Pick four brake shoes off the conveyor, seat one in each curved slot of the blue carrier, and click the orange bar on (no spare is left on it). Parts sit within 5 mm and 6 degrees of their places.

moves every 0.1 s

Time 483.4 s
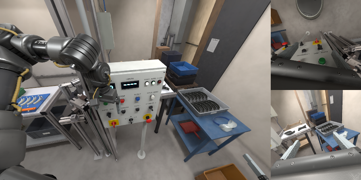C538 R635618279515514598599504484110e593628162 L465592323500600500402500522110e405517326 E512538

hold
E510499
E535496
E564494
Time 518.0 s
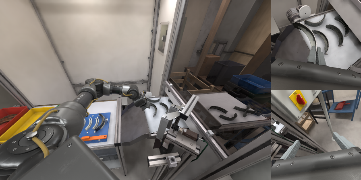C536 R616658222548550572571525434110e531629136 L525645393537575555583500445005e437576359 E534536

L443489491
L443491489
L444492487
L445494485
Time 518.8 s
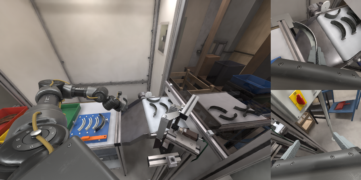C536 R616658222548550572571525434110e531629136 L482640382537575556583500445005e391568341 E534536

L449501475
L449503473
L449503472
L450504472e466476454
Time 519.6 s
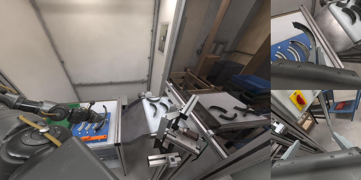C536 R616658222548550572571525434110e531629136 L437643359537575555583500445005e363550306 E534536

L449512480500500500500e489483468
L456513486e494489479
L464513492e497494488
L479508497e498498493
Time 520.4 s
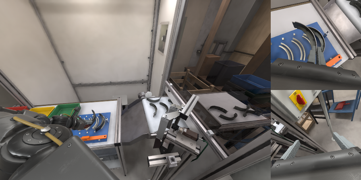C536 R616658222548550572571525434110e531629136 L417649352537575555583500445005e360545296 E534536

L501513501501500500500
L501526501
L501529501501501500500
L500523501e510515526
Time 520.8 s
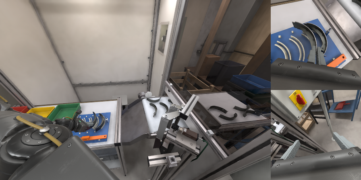C536 R616658222548550572571525434110e531629136 L417657353537574556583500444005e362551303 E534536

L500517499e511511525
L501514498500500500525
L501508499
hold
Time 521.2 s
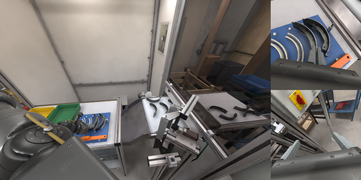C536 R616658222548550572571525434110e531629137 L417663353538574556583500444007e365554310 E534536

hold
hold
hold
hold
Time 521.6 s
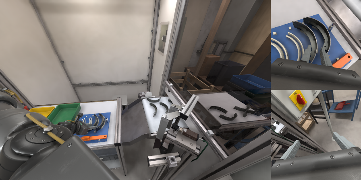C536 R616658222549550572571525434110e531629137 L417663353538574556583500444030e365555311 E534536

hold
hold
hold
L500500500500500500470
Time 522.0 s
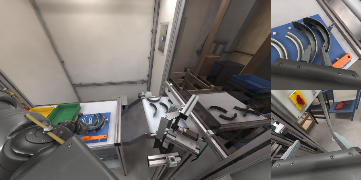C536 R616658222548550572571525434110e531629137 L417663353538574556583500444030e365555311 E534536

hold
hold
hold
hold
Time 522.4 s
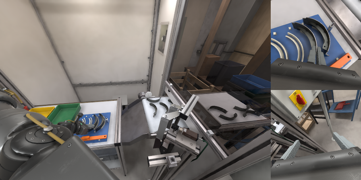C536 R616658222548550572571525434110e531629137 L417663353538574556583500444005e365555311 E534536

hold
L500501501500499500500
L501501502500497500500
hold
hold
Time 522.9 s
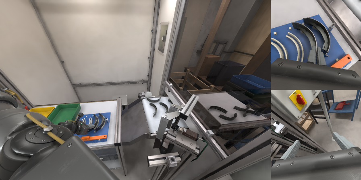C536 R616658222548550572571525434110e531629137 L417663353536574557584500446005e365555311 E534536

L500500501500500500525
hold
hold
hold
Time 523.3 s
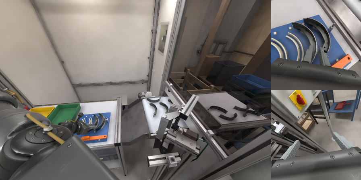C536 R616658222549550572571525434110e531629137 L418663353536574557584500446022e365555311 E534536

hold
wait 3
L500500500500500500470
hold
hold
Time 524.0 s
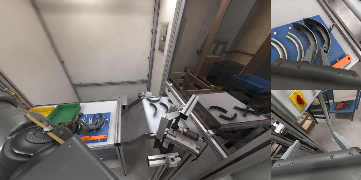C536 R616658222548550572571525434110e531629137 L417663353536574557584500446021e365555311 E534536

hold
hold
hold
L500501500500499500500e502499504
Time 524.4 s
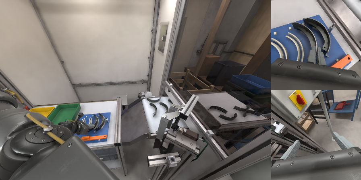C536 R616658222548550572571525434110e531629137 L417663353536574557584500446005e365555311 E534536

L501501501500497500500e503500507
L501501502e503501506
hold
L500500501500500500525
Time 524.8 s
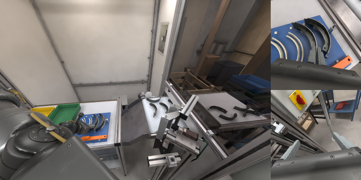C536 R616658222548550572571525434110e531629137 L418663354534574558585501448005e366555313 E534536

hold
hold
hold
L501500500
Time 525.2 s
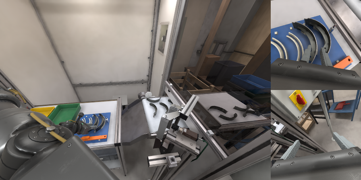C536 R616658222549550572571525434110e531629137 L418663354534574558585501448030e366555313 E534536

hold
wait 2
L500500499500500499470
hold
hold
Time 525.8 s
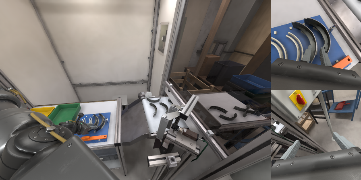C536 R616658222548550572571525434110e531629137 L418663353535574558585500448020e366555313 E534536

hold
hold
hold
L501500501500498500500
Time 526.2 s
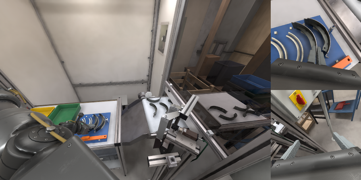C536 R616658222548550572571525434110e531629137 L418663354535574558585500448005e366555313 E534536

L501500503500496500500
L501500504499495500500
L502500505499494500500
L502501503500495500500
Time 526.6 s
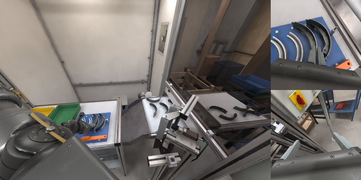C536 R616658222548550572571525434110e531629137 L418663355531574560589500455005e367556314 E534536

L501502502
hold
hold
L500502500499500501525
hold
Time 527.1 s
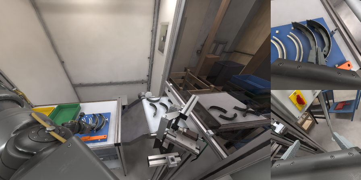C536 R616658222548550572571525434110e531629137 L419663356530573561590500456005e367557315 E534536

hold
hold
L500500500
hold
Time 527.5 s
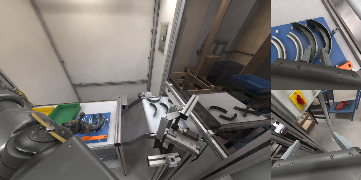C536 R616658222549550572571525434110e531629136 L419664355529574560590500456030e367557315 E534536

hold
hold
hold
L504483501e497486492
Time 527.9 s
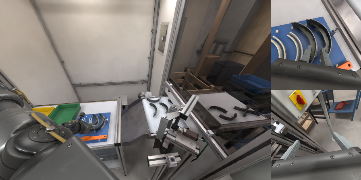C536 R616658222548550572571525434110e531629137 L418664355529574560590500456030e367557315 E534536

L509467502
L520459504
L532462507500501499503
L543473512500502499500
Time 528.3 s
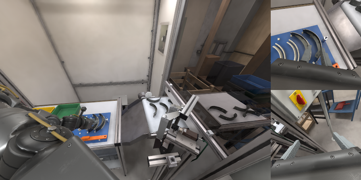C536 R616658222549550572571525434110e531629137 L426650357530574560590500455030e364549309 E534536

L550486516500503500500
L552496518500503500500
L553499517500503500500
L554499516
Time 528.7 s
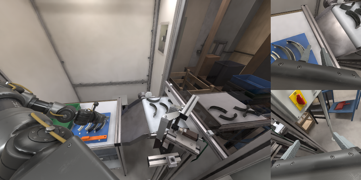C536 R616658222549550572571525434110e531629137 L444646362532574559588500452033e370557319 E534536

L554499515500502500500
L554499516499503500500
L554500517499503500500
L554501517500502500500
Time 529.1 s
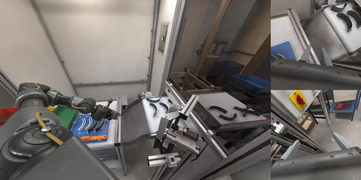C536 R616658222549550572571525434110e531629137 L469646370535574557586500449033e383568334 E534536

L553503516500502500500
L554503516e552516536
L554503516500502500500e554512532
L553503515
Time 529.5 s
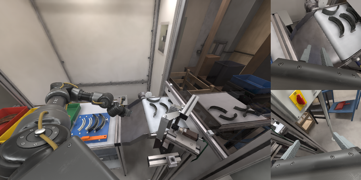C536 R616658222549550572571525434110e531629137 L489647376536574557585499447033e404575348 E534536

L553505515
L553506516500501500500
L552506516500502500500
L552506515
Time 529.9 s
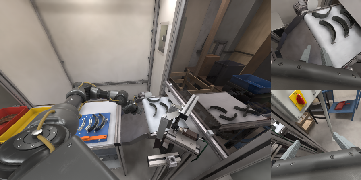C536 R616658222549550571571525434110e531629136 L513649383537574556583499445033e425580356 E534536

L552506515500501500500
L553506516500501500500
L552506516500501500500
L545506513500501500500
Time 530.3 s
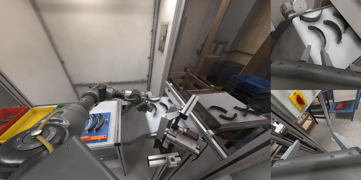C536 R616658222549550571571525434110e531629137 L535652390538574555583499444033e446583358 E534536

L535504510
L519502506501501500500
hold
hold
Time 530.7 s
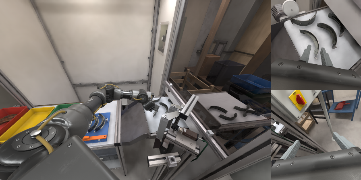C536 R616658222548550572571525434110e531629137 L544653392538574555582500443033e455585358 E534536

hold
hold
L509512501e510503498
L516524501
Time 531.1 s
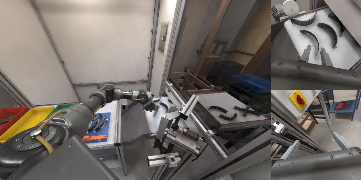C536 R616658222549550572571525434110e531629137 L545654393538574555582500443033e456585358 E534536

L517530502
L514530503
L509527503
L504523502
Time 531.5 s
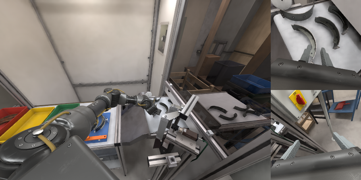C536 R616658222548550572571525434110e531629137 L551667393538574555582500443033e463591354 E534536

L501514502
hold
hold
L500499499500500500467
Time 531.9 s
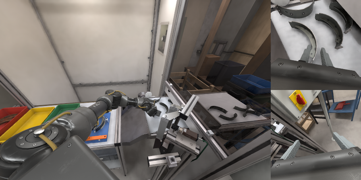C536 R616658222548550572571525434110e531629137 L552670394538574555582500443033e465593354 E534536

hold
hold
hold
hold
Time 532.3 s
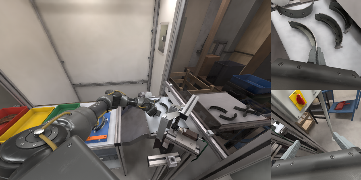C536 R616658222548550572571525434110e531629137 L552670394539574555582500443004e465593354 E534536

hold
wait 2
L494483502
L486467504
L475458504
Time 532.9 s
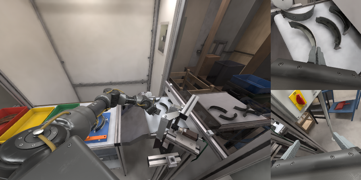C536 R616658222548550572571525434110e531629136 L549664394538574555582500443004e461590355 E534536

L463461500
L453469498
L448479495
L445484495
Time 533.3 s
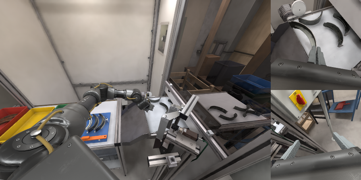C536 R616658222548550572571525434110e531629137 L532652394538574555582500443004e443583358 E534536

L444484495
L444484494
L445485493e447482489
L444486492
